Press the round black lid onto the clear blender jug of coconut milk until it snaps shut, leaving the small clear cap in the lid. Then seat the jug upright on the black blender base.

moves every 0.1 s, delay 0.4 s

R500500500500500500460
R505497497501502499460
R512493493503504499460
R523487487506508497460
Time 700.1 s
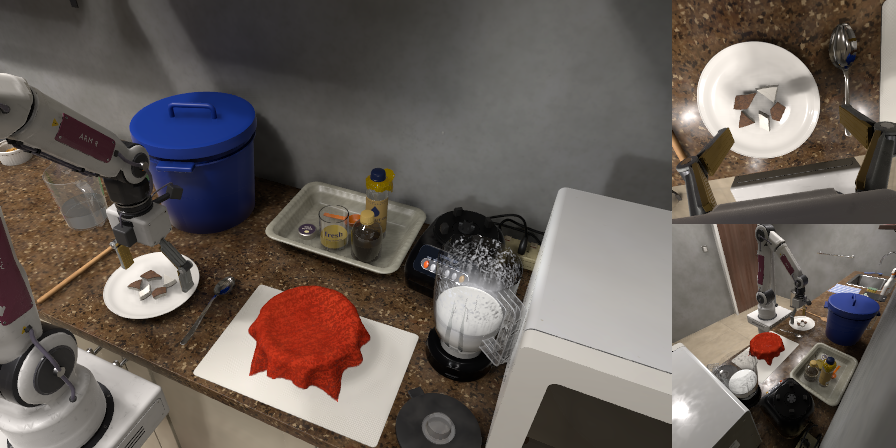C540 R408689437500600500590500456144

R533481481509512496460
R542476476511516494468
R548473473511518492500
R552471471511519491500
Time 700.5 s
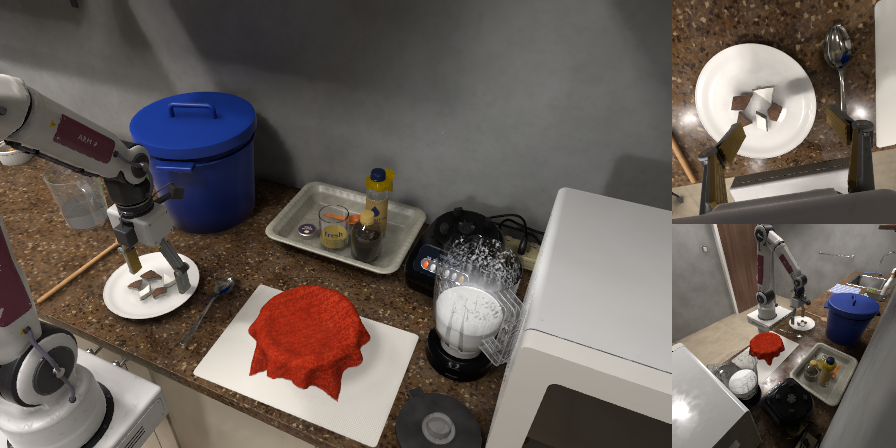C540 R410688436501600502589500454105

R554470469511520489500
R556471468511520489500
R557473467510520487500
R559477466509520487500
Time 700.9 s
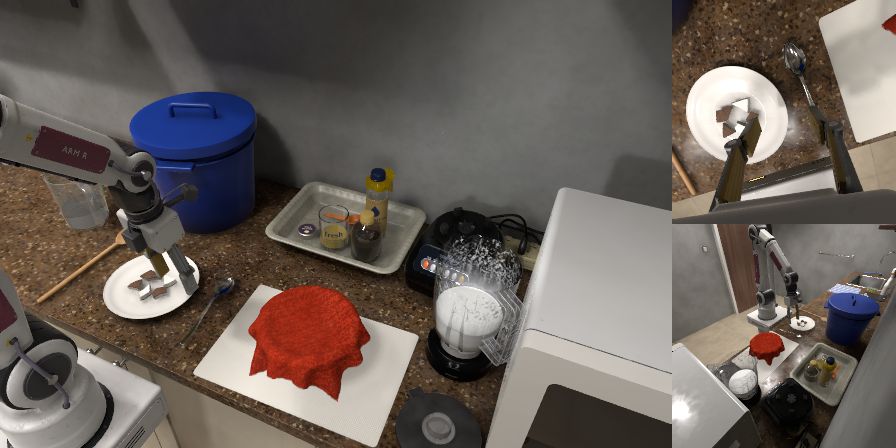C540 R423681429507599512580502441072

R560481464508521487500
R562486463506522488500
R564491461505522489500
R567495460504522489500
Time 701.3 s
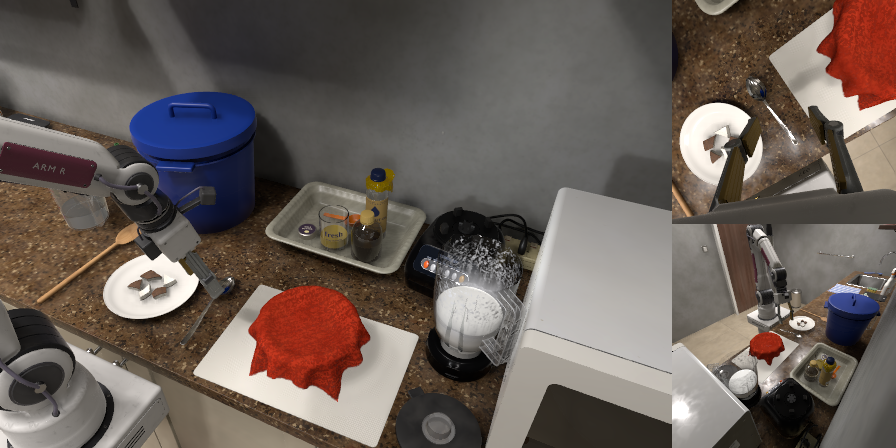C540 R439672420521595521567502425072

R568499459504522489500
R569500459504520489500
R569501458503519488500
R569502458502518488500
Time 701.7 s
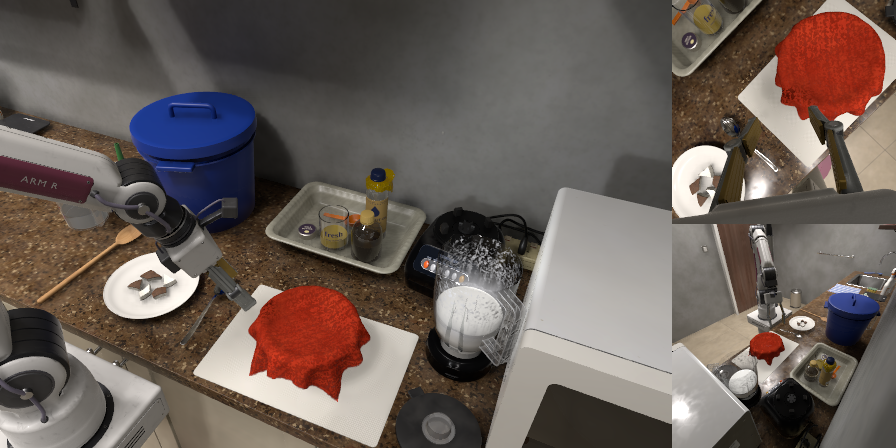C540 R458668408537590522549501413072

R569502458502517488500
R569504458502515488500
R568505457501514488500
R568509457501513489500
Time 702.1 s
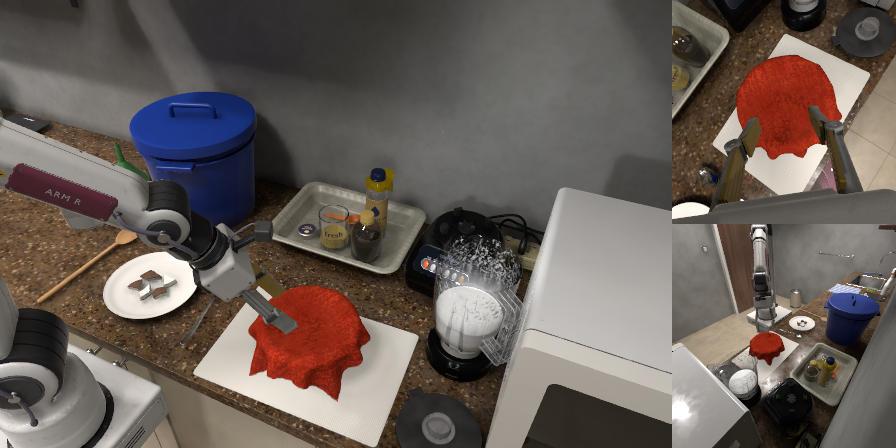C540 R478668396550585517530501404072

R568512457500512491500
R567516457500511493500
R567518457500510494500
R563520459500509494500
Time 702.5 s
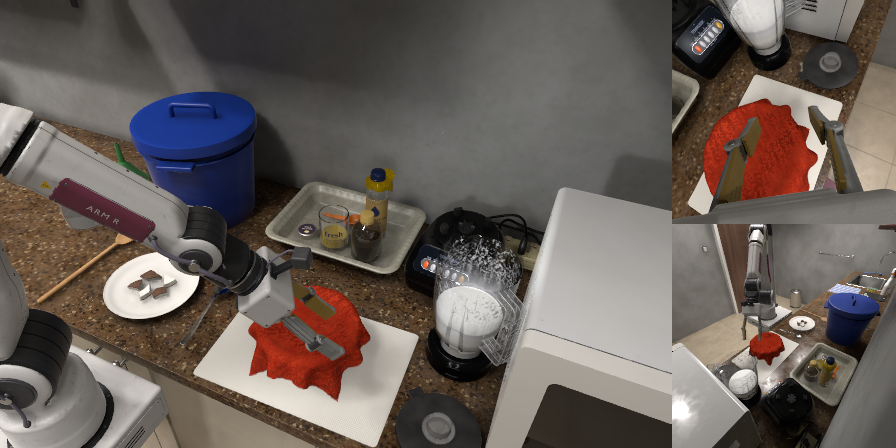C540 R499669384562578509514501401072

R559520462500507494500
R550517467500506495500
R540514474500504496500
R527509483500503497500
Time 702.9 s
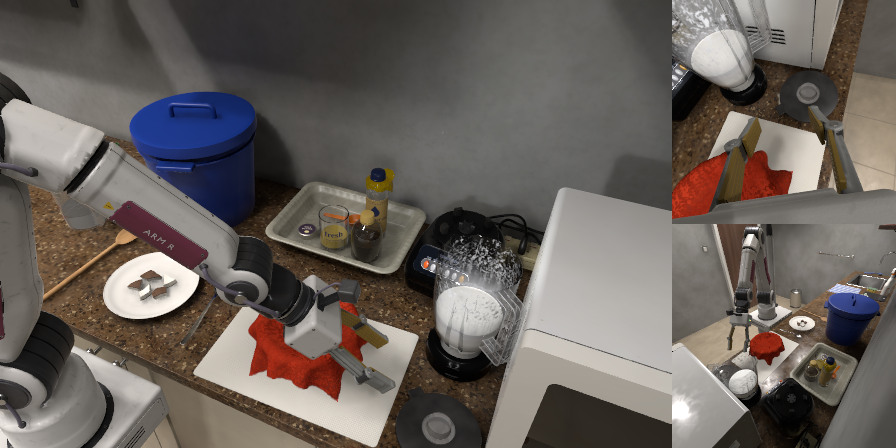C540 R519673371568574502503500400072

hold
hold
R502501498
hold
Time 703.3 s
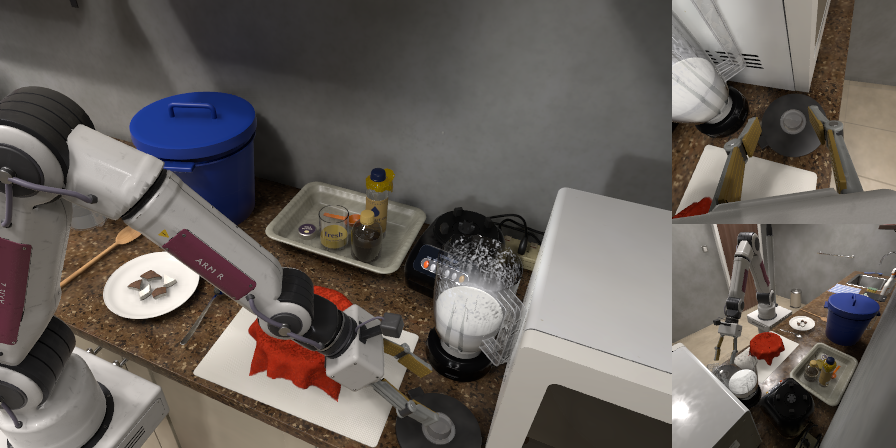C540 R534678362571571498497501400072

hold
R501502500
R502510500
R504520500
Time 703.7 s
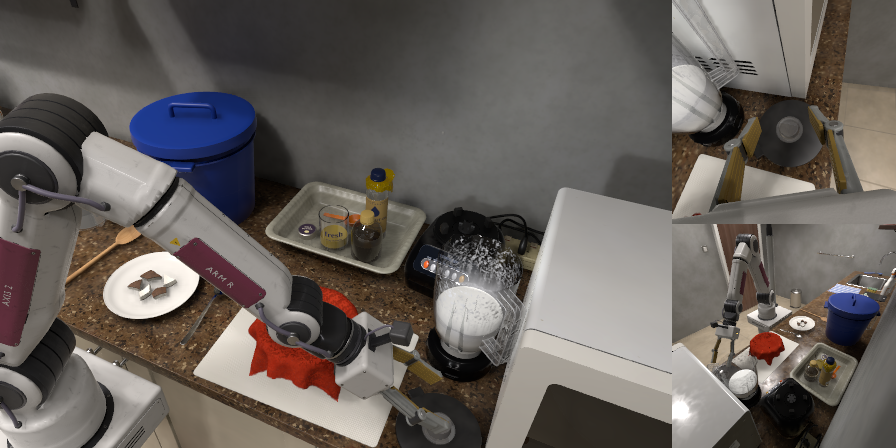C540 R536679360572570497496500400072

R505530500
R507535500
R507534500
R506529500
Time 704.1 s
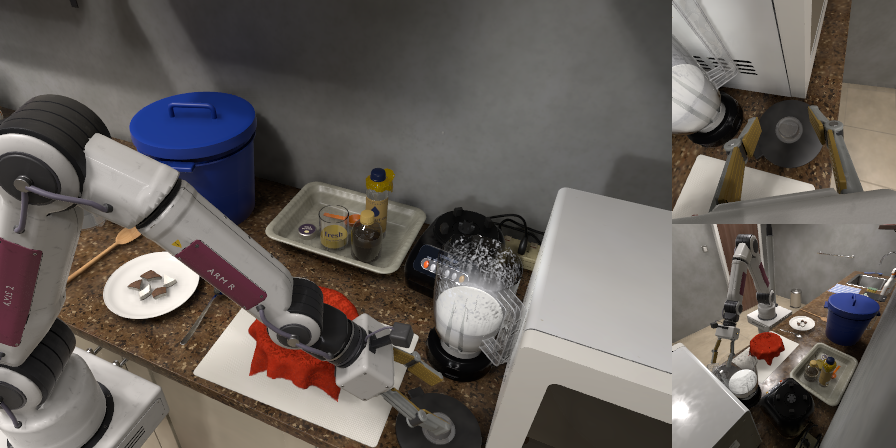C540 R537680360572569497496500400072

R504519500
R502511500
hold
R500502500500500500460
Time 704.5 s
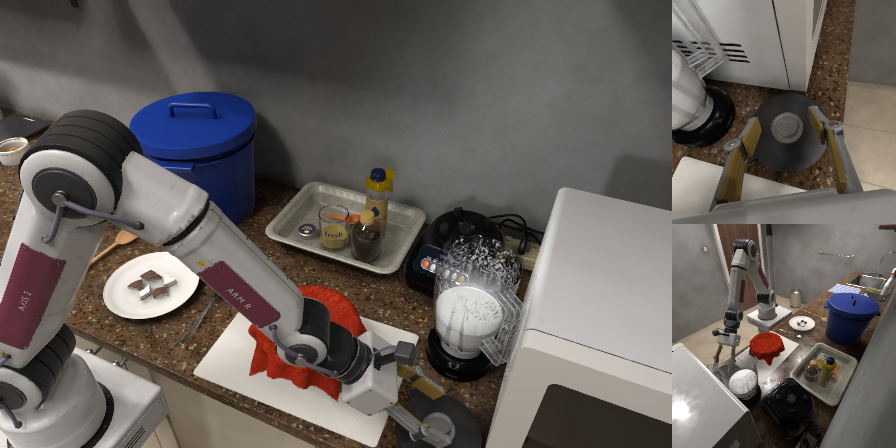C540 R539691360572570497496500400072

R500500500500500500460
R500500500500500500460
R500500500500500500460
R500500500500500500460
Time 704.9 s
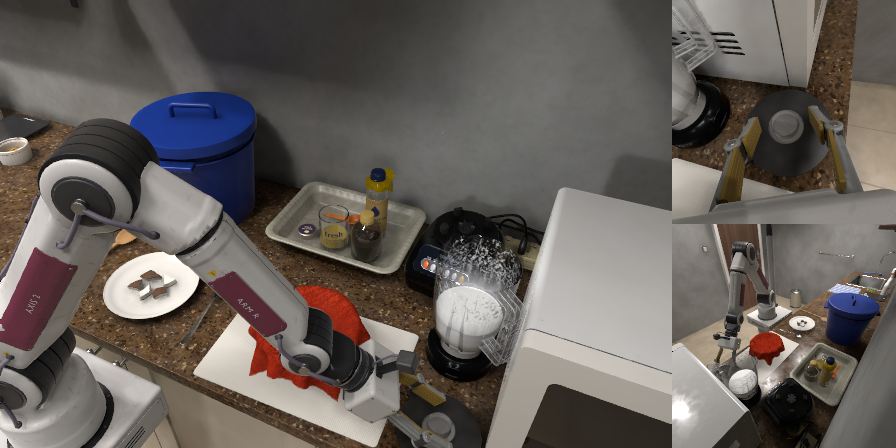C540 R540694360572569497496500400072

R500500500500500500490
R500500500500500500490
R500500500500500500490
hold
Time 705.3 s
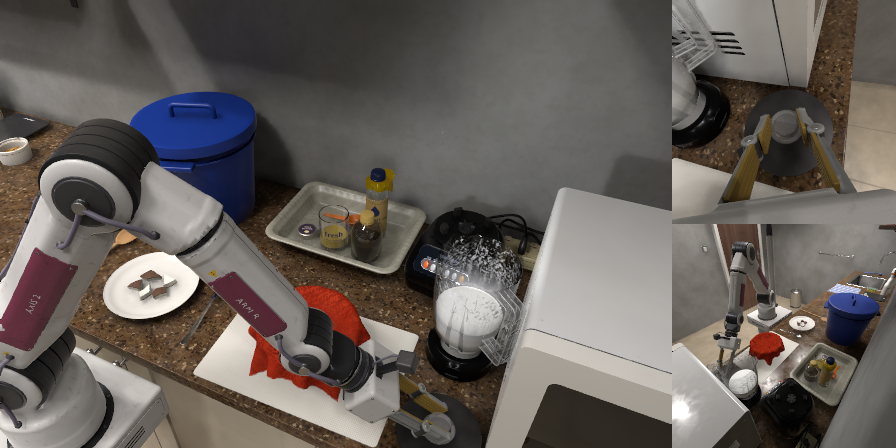C540 R540694360572569497496500400038

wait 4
R500490500
R500479500
R500462500
R499449500
R499438500
R498432500
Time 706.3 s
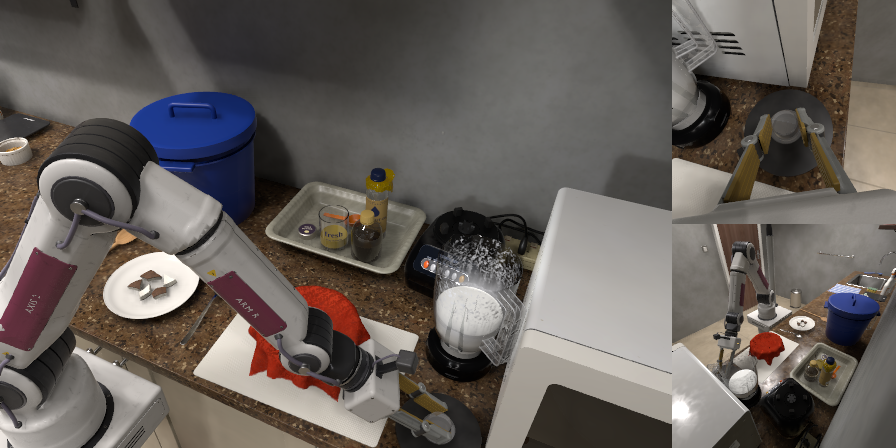C540 R540693360572569497496500400037

R498428500
R498427500
R499426500500500500500
R499426501
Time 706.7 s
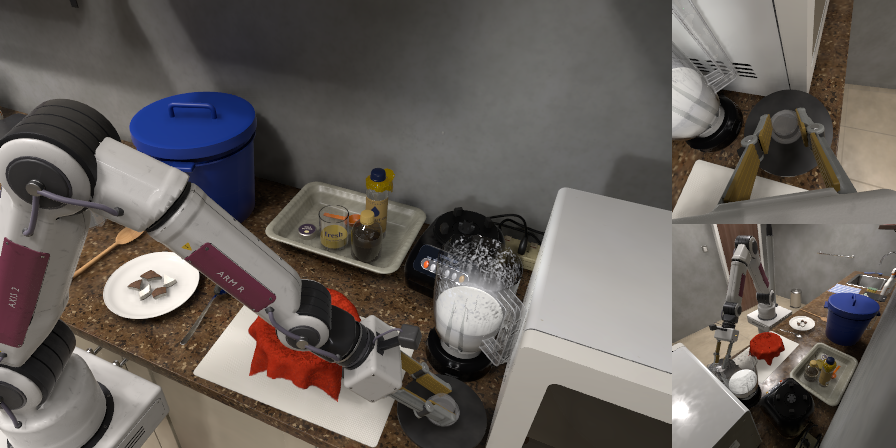C540 R539678360572569497496500400037

R500426504500499500500
R503429510500498500500
R509438524500496500500
R516450538500493500500
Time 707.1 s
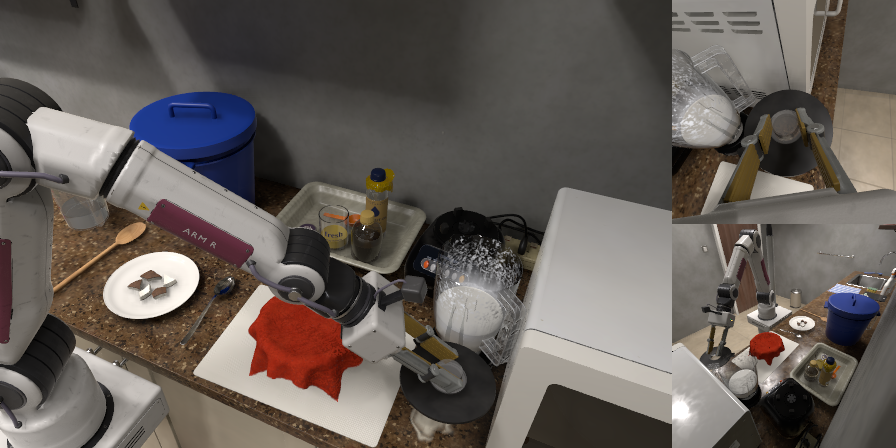C540 R539656360572570497495500400037

R522467552500491500500
R526482560500489499500
R527494563500489499500
R527499561500489499500
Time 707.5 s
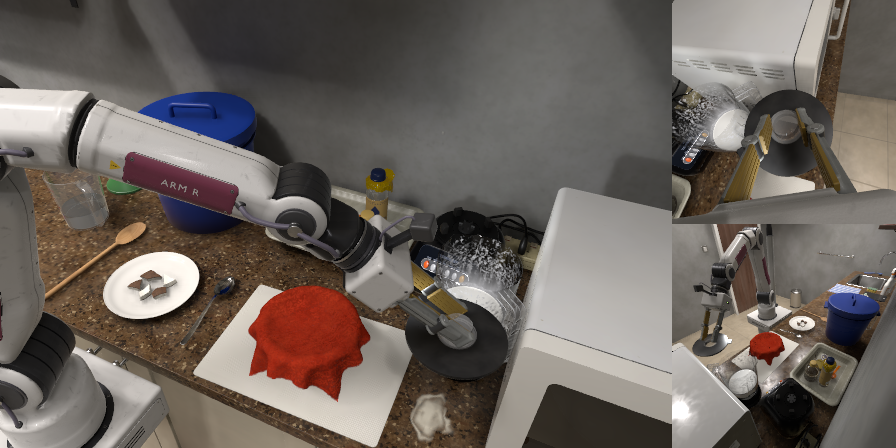C540 R540635364572570499498500400037

R525503556501491499500
R522505550501492500500
R517507541501493500500
R513506532
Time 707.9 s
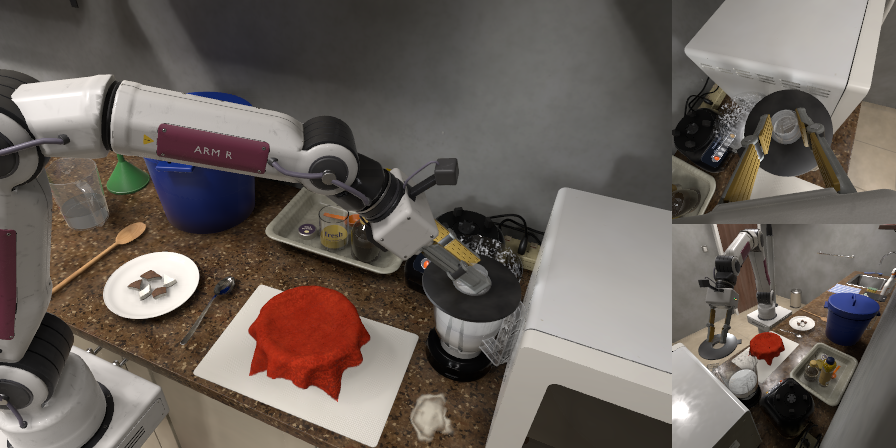C540 R548629381571570506508500400037

R508504520
R505502511500498499500
R502500504
hold
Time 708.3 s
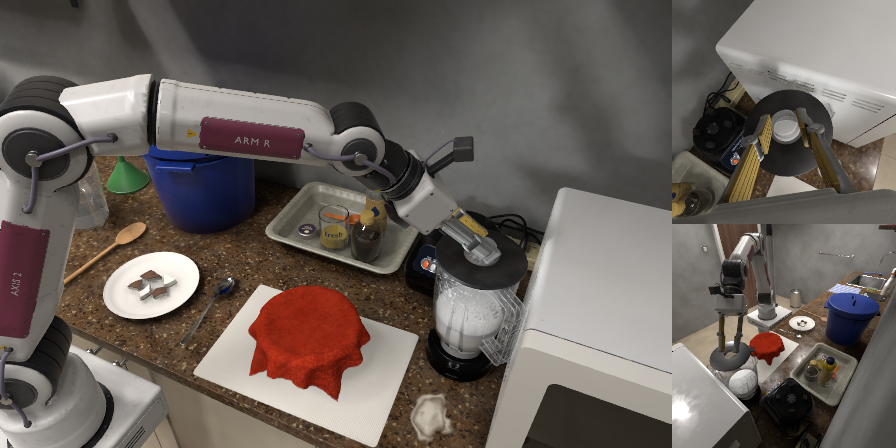C540 R555630396570570512516500401037

hold
hold
R499503500
R498506500501500500500
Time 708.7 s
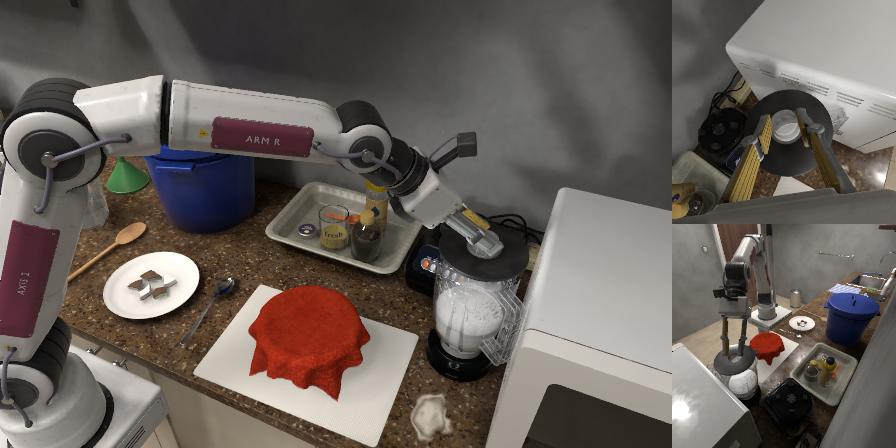C540 R557631400571569513519500402037

R498509500
R499510500
R499511500
R500511500
R500511500
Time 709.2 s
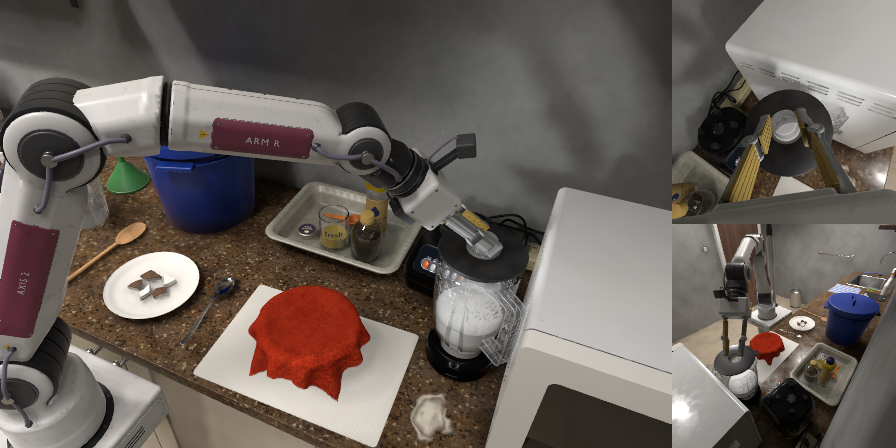C540 R556632400571569514519500402037

R500511500
R500510500
R500510500
R500512500
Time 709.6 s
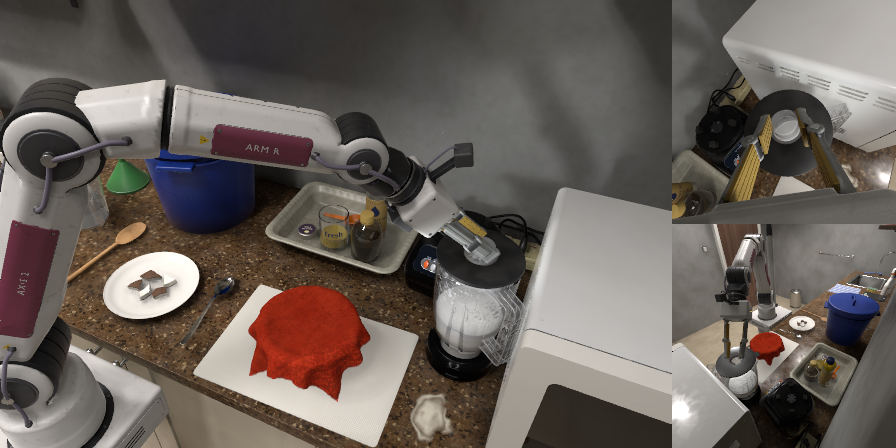C540 R556635400571569514519501402037

R500514500
hold
hold
hold
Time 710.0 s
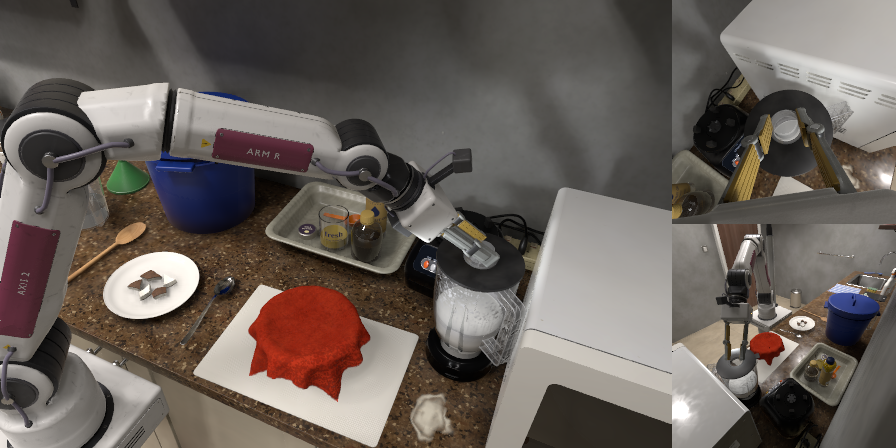C540 R556637400571569514519501402037

R500508500
R500504499499500503528
R500503499
hold
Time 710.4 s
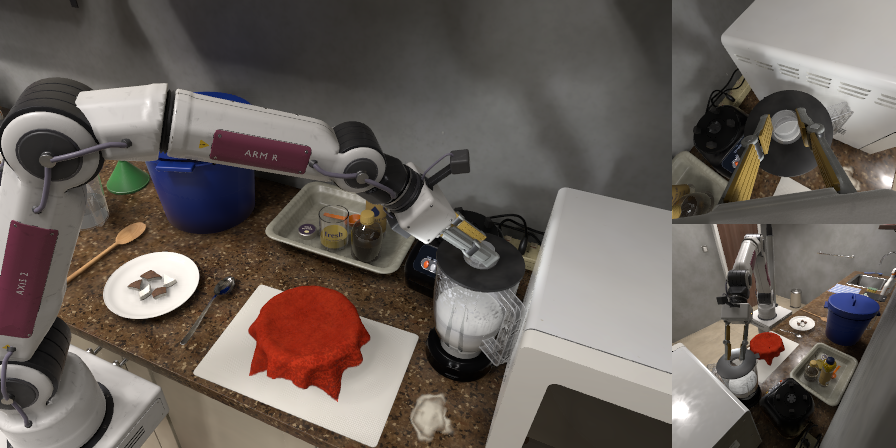C540 R556637400572568514519501402037

hold
R500502500500500501500
hold
R498499500
R491497498500500499500
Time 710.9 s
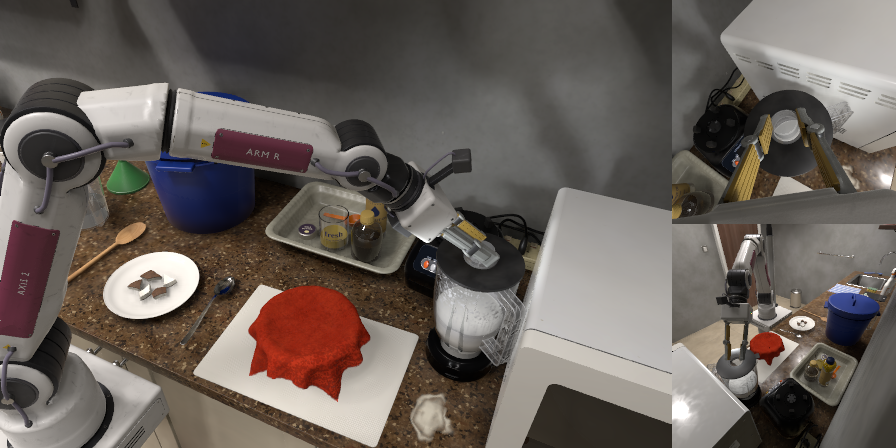C540 R556637400571569514519501402039

R482495496500500497500
R469493493501500495500
R458493492501500493540
R452500490502500490540
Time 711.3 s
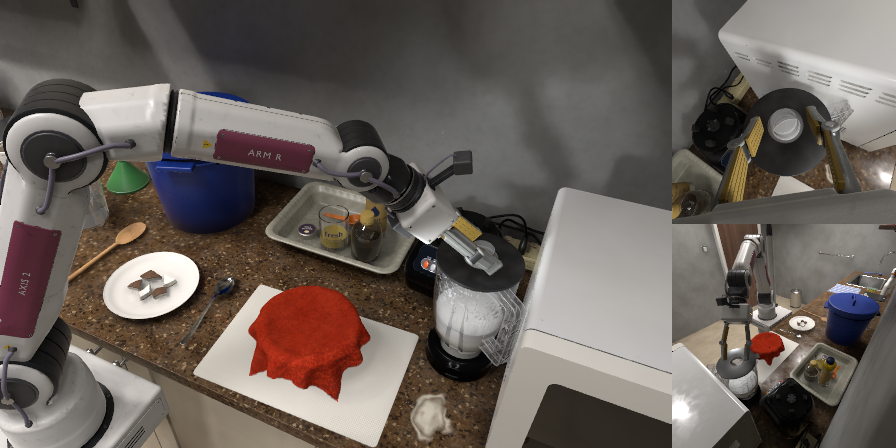C540 R556638400571570514519501402065

R452509490502500486540
R457522491503500484540
R464530493504500482540
R473536497504501482538
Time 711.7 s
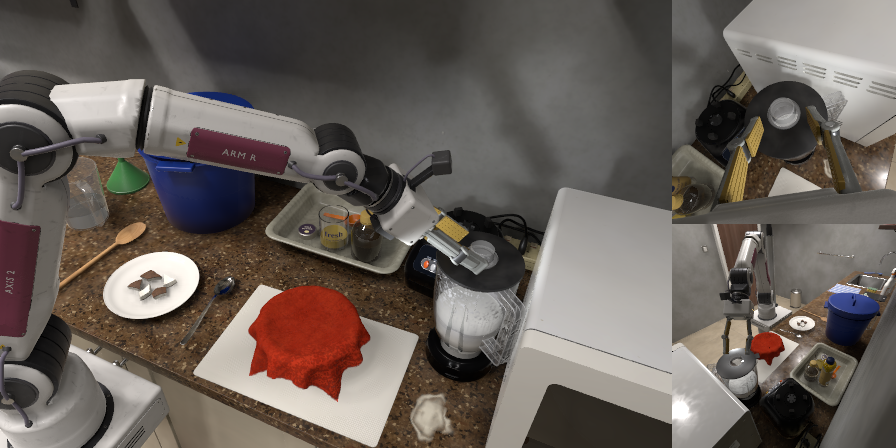C540 R549636398574566514519500402066

R482538501504502482500
R493535505503505485500
R503531506501510490500
R511527508500513494500
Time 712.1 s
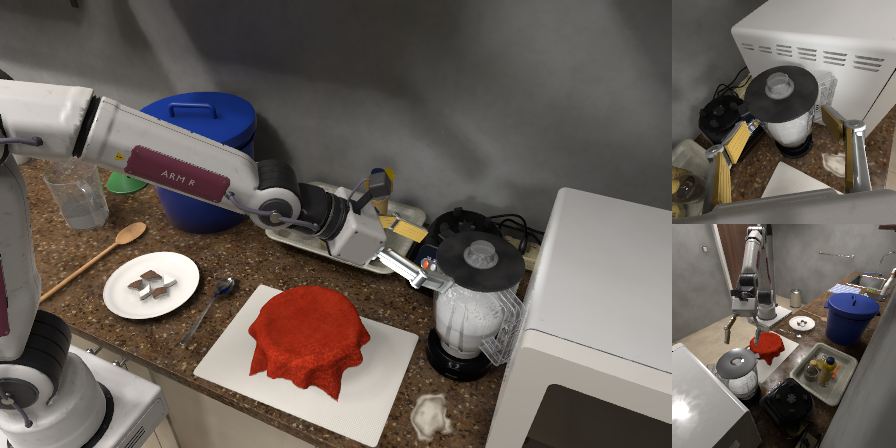C540 R535640396583553516519500402105

R517525510500515497500
R520524512500515498500
R519521512500514498500
R516516510500511498500
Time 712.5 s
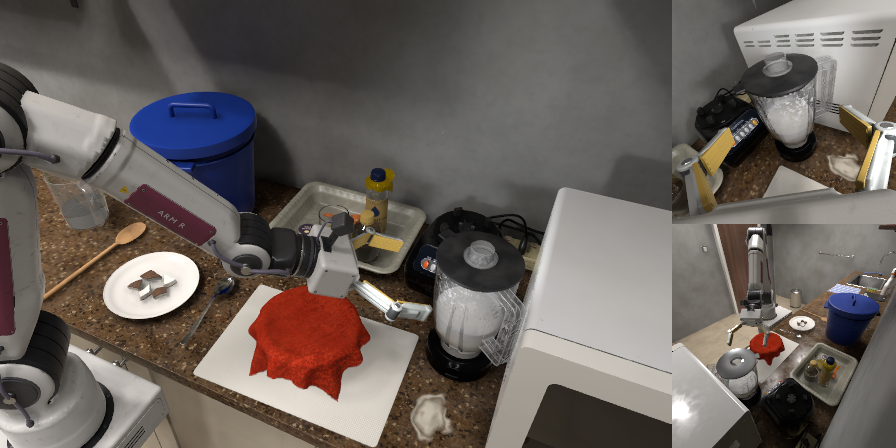C540 R531651397591538514515501401143

R510510506500507499500
hold
R502502501
hold
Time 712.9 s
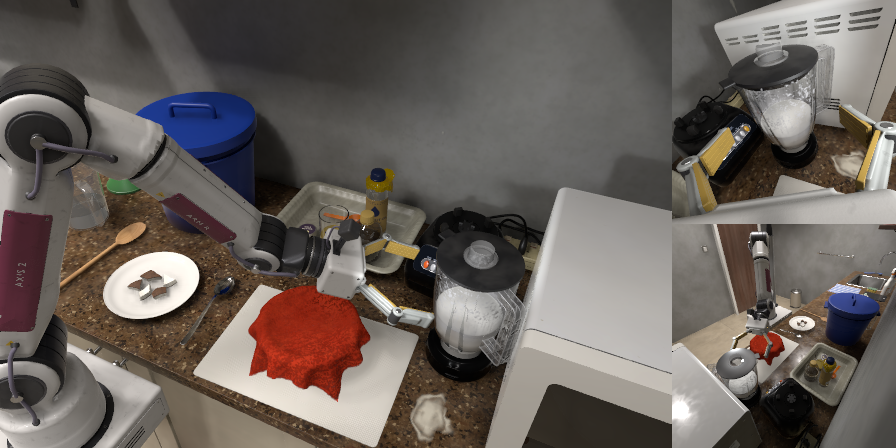C540 R537659400594535500499500400143

hold
hold
R508503500
R516506499
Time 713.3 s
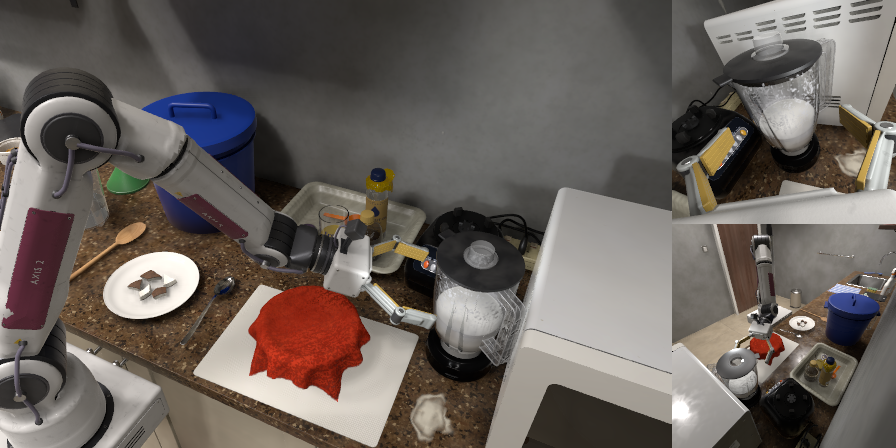C540 R540661401594534494493500400143

R528510498
R535512498
R539514498
R539515498
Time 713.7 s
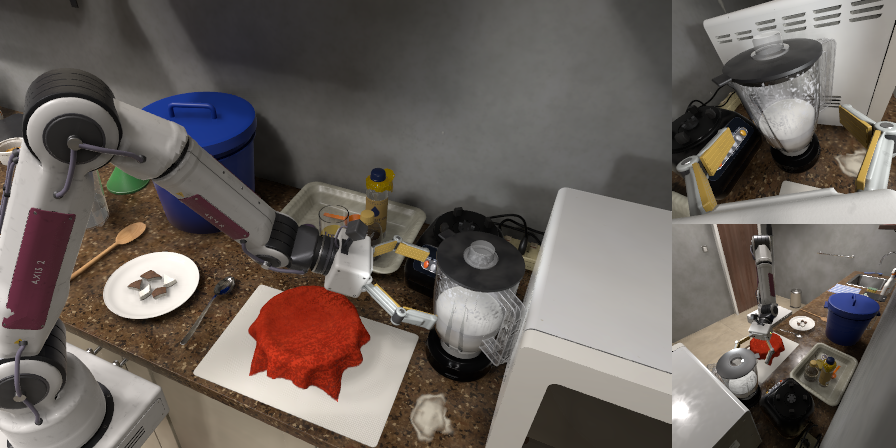C540 R541662402594534494493500400143

R533513498
R527510498
R517506499
hold
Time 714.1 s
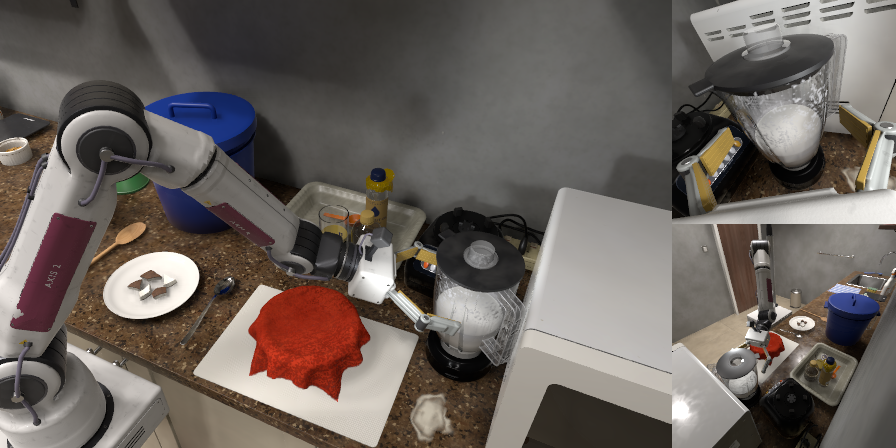C540 R551665401594534494493500400143

hold
R501501500500500500460
R500500500500500500460
R500500500500500500460
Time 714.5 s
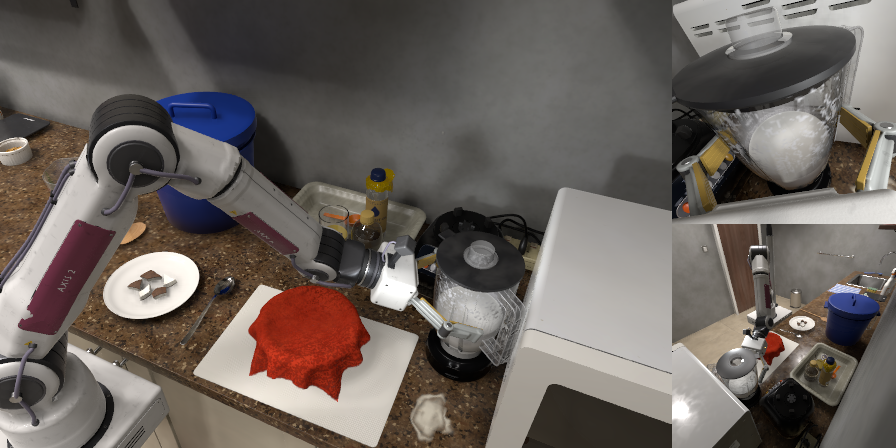C540 R559668400594534494493500400143

hold
hold
R500500500500500500460
R500500500500500500490
R500500500500500500490
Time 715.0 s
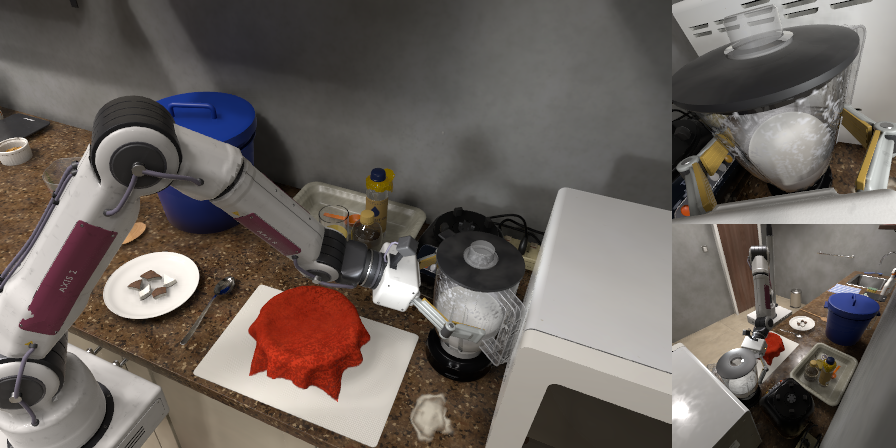C540 R559668400594534494493500400140

R500500500500500500490
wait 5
R499492500
R499484500
R498470500
R499454500
R497440500
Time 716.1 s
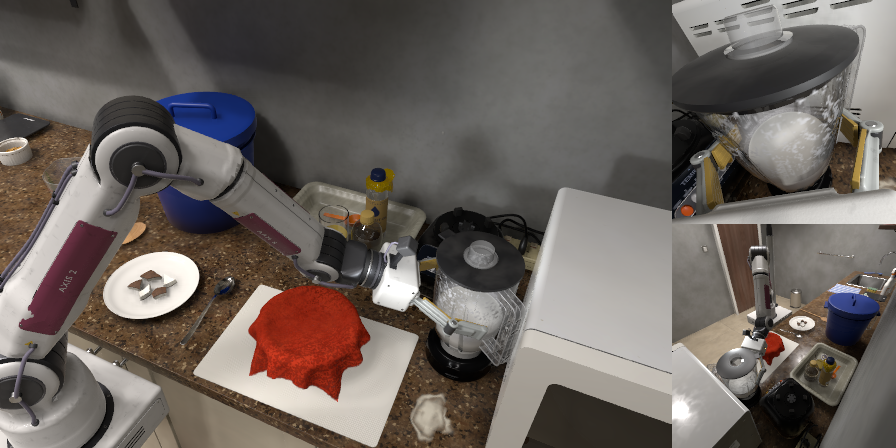C540 R559668400594534494493500400127

R497432501
R496427501
R497427504
R499431514500499498500
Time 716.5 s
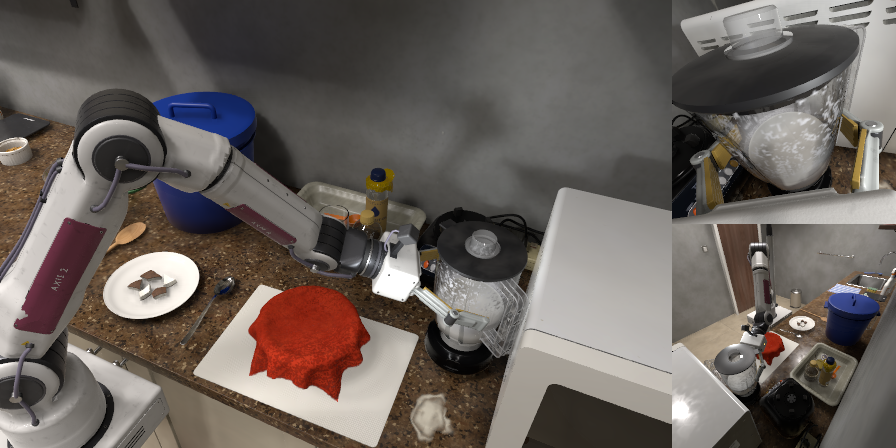C540 R559661400593535494493500400127

R502438528
R505454544
R509470556
R511485565
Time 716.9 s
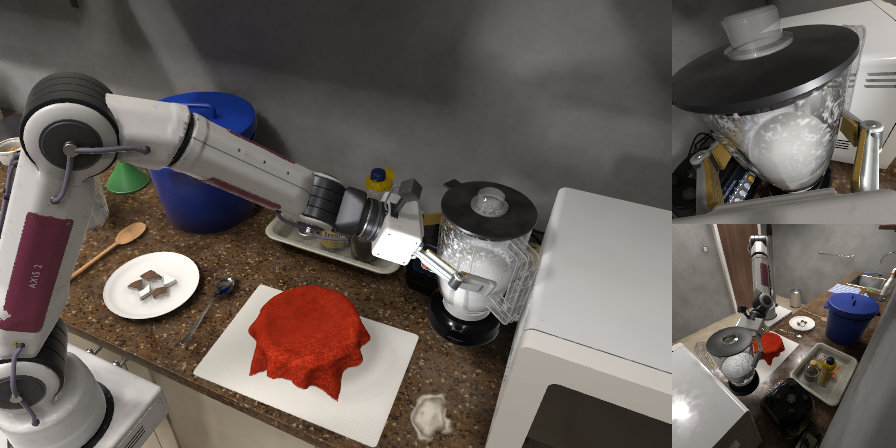C540 R558640400593536494493500400127

R513493568
R512496568
R512498566
R510499559500500500500
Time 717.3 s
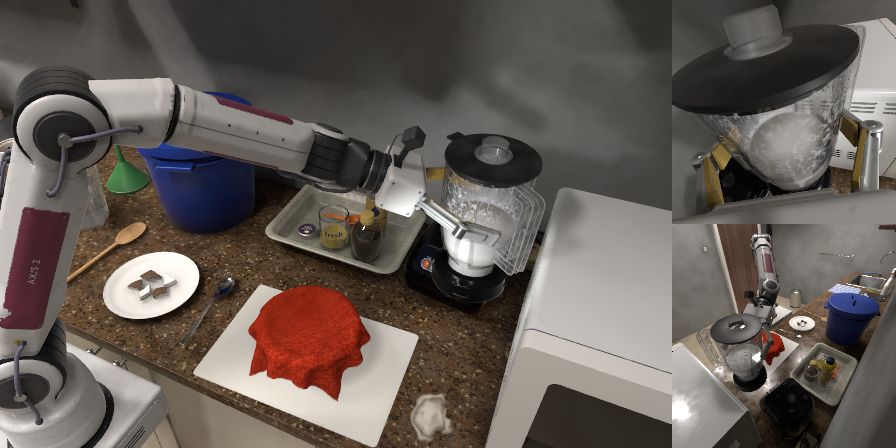C540 R560627413594535494493500400127

R509500552
R508501545
R507503540
R505503533
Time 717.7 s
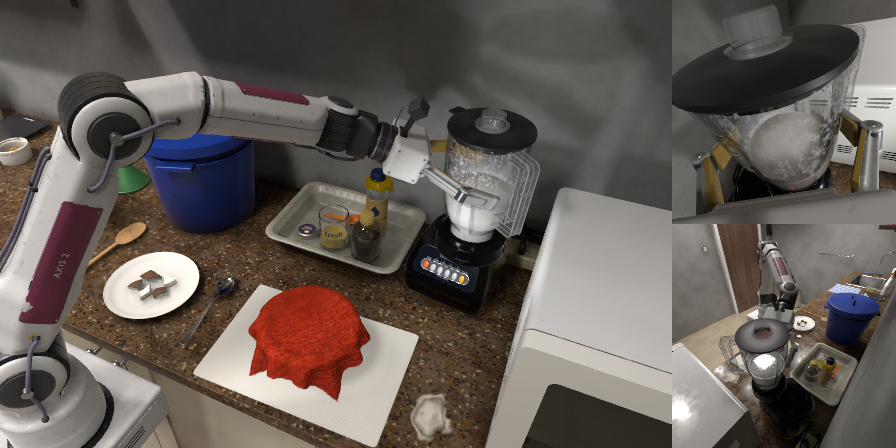C540 R564626434594535494493500400127

R504503525
R502501516
hold
hold
